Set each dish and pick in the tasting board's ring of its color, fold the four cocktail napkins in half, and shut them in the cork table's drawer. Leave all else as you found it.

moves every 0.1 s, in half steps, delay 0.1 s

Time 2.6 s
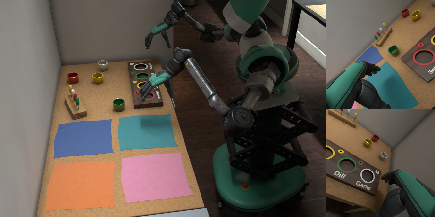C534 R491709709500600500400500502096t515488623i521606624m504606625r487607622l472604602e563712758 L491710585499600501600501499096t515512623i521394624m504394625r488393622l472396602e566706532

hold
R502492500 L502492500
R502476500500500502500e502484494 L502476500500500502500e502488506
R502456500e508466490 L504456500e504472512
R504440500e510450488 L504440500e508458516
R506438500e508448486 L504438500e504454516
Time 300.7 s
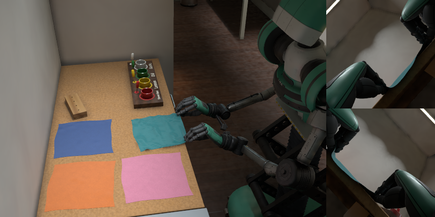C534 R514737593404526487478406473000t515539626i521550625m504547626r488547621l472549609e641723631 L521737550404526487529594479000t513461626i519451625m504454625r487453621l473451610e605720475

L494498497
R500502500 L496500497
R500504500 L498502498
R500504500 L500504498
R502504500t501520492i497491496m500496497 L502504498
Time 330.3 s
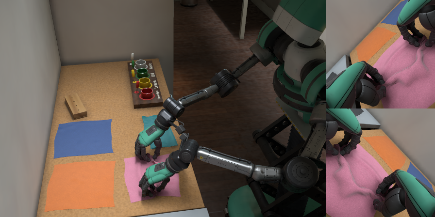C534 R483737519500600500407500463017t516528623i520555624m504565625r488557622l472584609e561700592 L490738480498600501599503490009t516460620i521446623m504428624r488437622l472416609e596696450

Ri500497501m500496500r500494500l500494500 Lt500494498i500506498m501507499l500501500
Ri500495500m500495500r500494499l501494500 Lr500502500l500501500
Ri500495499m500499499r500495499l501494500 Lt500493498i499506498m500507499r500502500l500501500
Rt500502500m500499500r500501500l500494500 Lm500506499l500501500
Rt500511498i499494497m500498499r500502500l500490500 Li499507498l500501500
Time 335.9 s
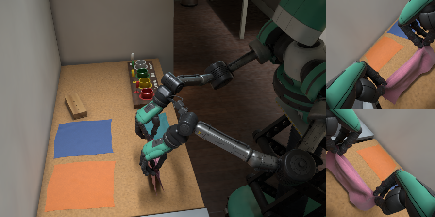C534 R483712520501600500407501463000t515535623i525547625m504553625r487547621l473549609e555690592 L489712479500600500599500489000t514458623i523448626m504443624r488451622l473432609e591687449

R514518502499500506500 L512518502499498504500
R518522504499500506500 L516522502499498504500l500501500
R522524505499498506500 L520526503499500506500
R522524503499498506500 L520524503499500506500l500501500
R524526503499500506500 L522526503499500506500l500501500
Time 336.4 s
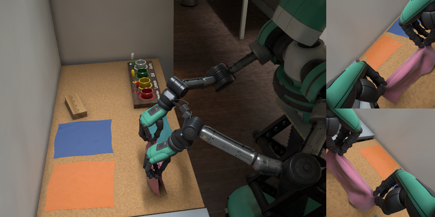C534 R486716520497600499407497462000t515535623i525547625m504553625r487547621l473549609e557695596 L492716479496600500599504490000t514458623i523448626m504443624r488451622l472433609e595690447

R524524503499500510500 L522524501499500510500
R526524504498500514500e514528530 L524524501498500514500l500501500
R526522504498500514500 L526522504498500514500
R528522504498500514500 L528522504498500514500l500501500
R526522504498500514500 L526522504498500514500
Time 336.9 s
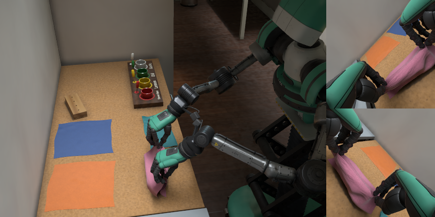C534 R492723521487599498408488463000t515535623i525547625m504553625r487547621l473549609e561702602 L498723480487599498599513490000t514458623i523448626m504443624r488451622l472434609e604693443

R527524506498500514500 L526524502498500514500l500501500e541500483
R528522504498500512500 L526522504498500514500
R528520504498500512500 L528520504498500512500l500501500
R528520504498500512500 L528520504498500512500
R528520504498500512500 L528520504498500512500l500501500
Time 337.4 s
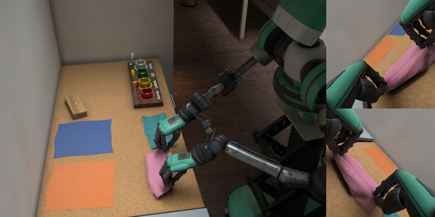C534 R498728522476597497410476463000t515535623i525547625m504553625r487547621l473549609e566709608 L504728481475597497596524489000t514458623i523448626m504443624r488451622l472435609e614693439

R528518504498500514500 L528520504496500514500
R530518504498498516500 L530520504496500516500l500501500
R532518504498500514500 L530518504498500516500
R530516504498500512500 L530516504498500512500l501501500
R526514504499500510500 L526514504499500508500
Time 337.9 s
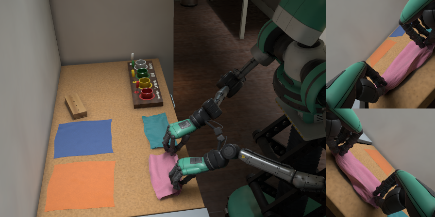C534 R505733523464593495414465463000t515535623i525547625m504553625r487547621l473549609e572714613 L511733482464593495593536489000t514458623i523448626m504443624r488451622l472437609e624694437

R523512505499500508500 L522510503499500506500l500501500
R518508502 L518508502499500506500l500501500
R512504502500500502500 L512504502
R506502501500500502500 L506504501l500501500
hold
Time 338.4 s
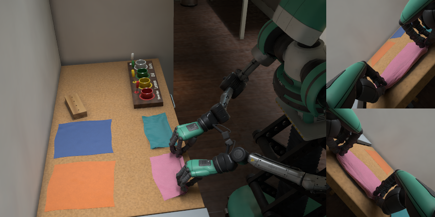C534 R510735523459591494416460464000t515535623i525547625m504553625r487547621l473549609e576717616 L516735482458591494591541489000t514458623i523448626m504443624r488451622l472438609e630695437

Ll500501500
hold
L502498500500500502500l500501500
hold
Ll500501500
hold
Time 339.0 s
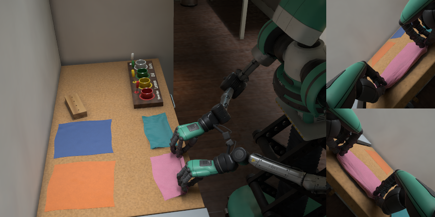C534 R510735523458591494416459464000t515535623i525547625m504553625r487547621l473549609e576717616 L516735483458590494590541489000t514458623i523448626m504443624r488451622l472439609e631695437

hold
Rt502512496i496495497m500499498r500505501l499505500 Lt503492496i498508496m500499500r499496500l500498500
R500498500t501500500i497508501m500508500r500511501l498513501 L500498498t502505500i499493500m500493501r499486501l500493500
R500496502t501491501i497521502m500514500r499520501l499519500 L500494498t501516502i499485500m500489502r500483500l500490500
R500494502t501488502i499516500m500514500r500515500 L500492500t502518502i499484500m500490501l500491500
R502494500i499516500r501508499l501508499 Lt500514502i499487500r500492499
R502494500i499506499r501506499l501506499 L500496500i499495499r500495500
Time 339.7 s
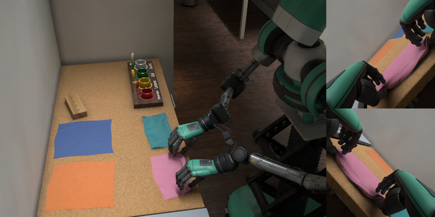C534 R510735524458591494416459464020t515530624i522563626m504565625r487564622l471565610e576717616 L516735482458590494590542488020t515470624i522436626m504433625r488436622l472431609e631694436

Rm500501500l501504500 L500498500t500502500
Lr500498500
hold
hold
R500500500
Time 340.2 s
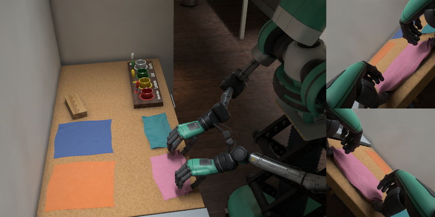C534 R510734524458591494416459464030t515524625i521569625m504569625r488570622l473571609e576717616 L516734482458590494590542489029t515476624i521431625m504431625r487431622l472429609e630694436

hold
R502500500500500498500 L502500500500500498500
R504498501501500496500 L506500501501500494500
R510498501501500492500 L510498501501500490500
R514498502502500488500 L516498502502500488500
R518498502502500484500 L518496502502500486500
R520496503502500484500e490494497 L520496503502500484500
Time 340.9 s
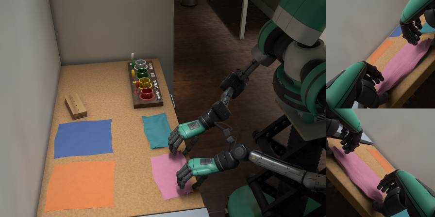C534 R512734524464593495414465463030t515524625i521569625m504569625r488570622l473571609e576717616 L518734483464593495593535489029t515476624i521431625m504431625r487431622l472429609e630692435

R518492502502500484500e489494494 L518492502502500482500
R514488502504500484500 L514488502502500482500
R508480501502500482500 L510480501502500482500
R506474501502500482500 L506474503502500484500
R502470500502500484500 L504470503502500484500
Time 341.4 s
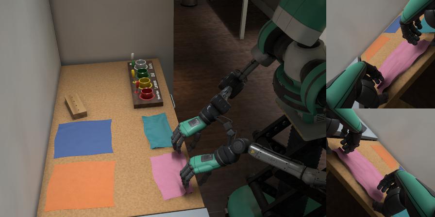C534 R516731525478598497410478463030t515524625i521569625m504569625r488570622l473571609e574715614 L522732483478598497597522490029t515476624i521431625m504431625r487431622l472429609e628688433

R502468500502500484500 L502470502502500484500
R502472500502500486500 L502472500502500486500e480486497
R502476500502500488500 L502476500502500488500
R502484500503500492500 L502484500501500492500
R500490500 L502490500
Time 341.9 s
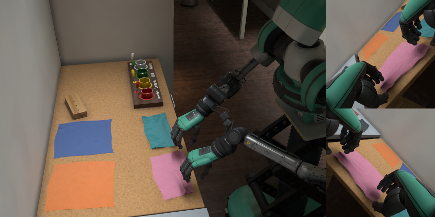C534 R517725525490599498408490462030t515524625i521569625m504569625r488570622l473571609e571713610 L523725483490599498599510490029t515476624i521431625m504431625r487431622l472429609e623686433

R500496500500500498500 L500494500500500498500
hold
hold
hold
B501500500
B505500500
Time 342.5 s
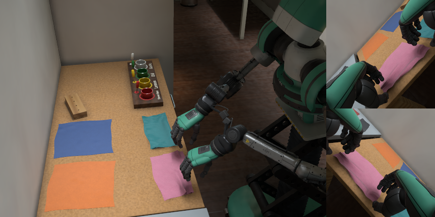C534 R517724524491600499408491462030t515524625i521569625m504569625r488570622l473571609e570712609 L523724483491600499599509490029t515476624i521431625m504431625r487431622l472429609e622686433

B511500500
B518500500
B524500499
B529500499
B533500499
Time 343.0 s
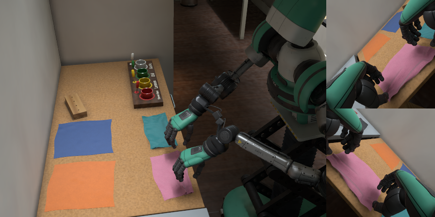C534 R510724524491600499408491462030t515524625i521569625m504569625r488570622l473571609e564712608 L516724483491600499599509490029t515476624i521431625m504431625r487431622l472429609e616686432

B537500500
B540500500
B543500500
B544500499
B544500499
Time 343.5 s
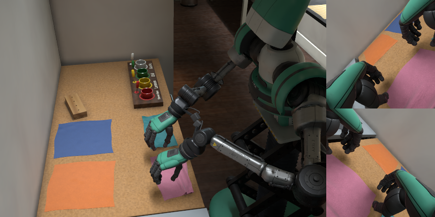C534 R490724521491600499408491463030t515524625i521569625m504569625r488570622l473571609e545712605 L496724480491600499599509490029t515476624i521431625m504431625r487431622l472429609e597686429

B542500499
B540500499
B537499499
B533499500
B529500500
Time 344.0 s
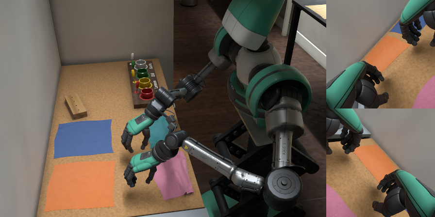C534 R470724519491600499408492463030t515524625i521569625m504569625r488570622l473571609e525712603 L476724478491600499599509489029t515476624i521431625m504431625r487431622l472429609e576686427

R502498502 B524500500
B518500499
B511500500
hold
hold
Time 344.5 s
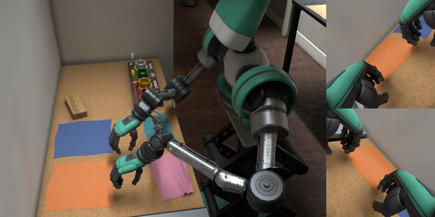C534 R460724518492600499408492463030t515524625i521569625m504569625r488570622l473571609e514712601 L466724476491600499599509489029t515476624i521431625m504431625r487431622l472429609e565686425

hold
R492498499t500495499i500505500m500505500r500505500l500505500 L492498499t500506500i500493500m500493500r500493500l500493500
R478500497500502498500t500489499i500511500m500510500r500511500l500510500 L478500497500502498500t500512500i500487500m500488500r500488500l501490500
R461500493501502496500t500485500i500515500m500515500r500513500l500516500 L459502492501502496500t500517500i500483500m500483500r500484500l500483500
R449502491501502496500t500482500i500517500m500517500r500515500l501514499 L445500489501502496500t500518500i500482500m500482500r500482500l500484498
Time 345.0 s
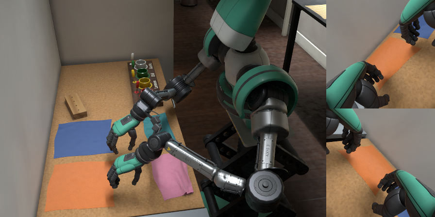C534 R458724517492600499407492464043t515518624i521576625m504576625r488577622l472578610e513712601 L464724476492600499599508489045t515483624i521423625m504423625r487422622l472421609e563687426

R439500490501502496500t500484500i500515500m500516500r500516500l501512498 L435500487501502496500t500515500i500486500m500486500r500485500l500487497
R435500489501504494500i500510500l500507498 L433500487501504496500l500493497
R435500487501504494500l499505498 L431500487501504496500
R435502489499504496500l499503499 L431500487501504496500
R435506489501504496500 L431502487501504496500
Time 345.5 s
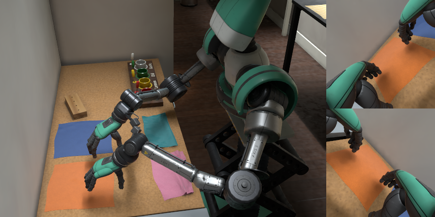C534 R443725514497600500406498466079t515500624i521594625m504594625r488595622l473593608e508706593 L447725473496600499599504486079t515501624i521406625m504406625r487405622l473408608e551691432

R435510489501504496500 L433506489501504496500
R439516490500502498500 L437516488
R444524493e480468485 L441526488
R456526494e481468493 L453528490
R464524497e484476496 L463524493
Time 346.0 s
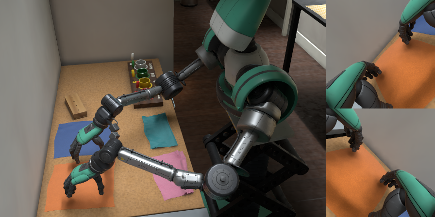C534 R427730512500600500405500468080t515499624i521594625m504594625r488595622l472596607e502696586 L430729469499600500599501484080t515501624i521406625m504406625r487405622l473408608e536692443

R476518499e493484495 L476518495
R486512498e494490497 L486512496
R494502499e496492501
L500502500
hold
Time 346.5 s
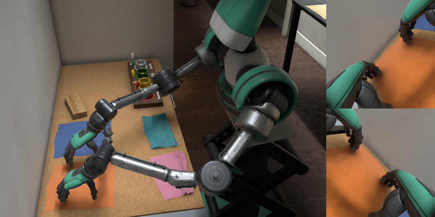C534 R423732511500600500405500467080t515499624i521594625m504594625r488595622l472596607e500693585 L427732469499600500599501484080t515501624i521406625m504406625r487405622l473408608e533693445

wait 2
R500502500 L498502500
R498506500 L496506499
R496512499 L494510499502500498500
R494514499e496494497 L494514499
R494514497e494490501 L494514499
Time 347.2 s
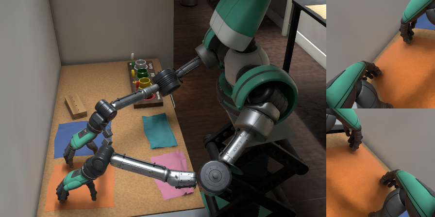C534 R423733511500600500405500468080t515499624i521594625m504594625r488595622l472596607e500693585 L426733469499600500599501484080t515501624i521406625m504406625r487405622l473408608e533693446

R496512499e494490501 L494514501
R498508500 L496510501
R498504502
L500502500
hold
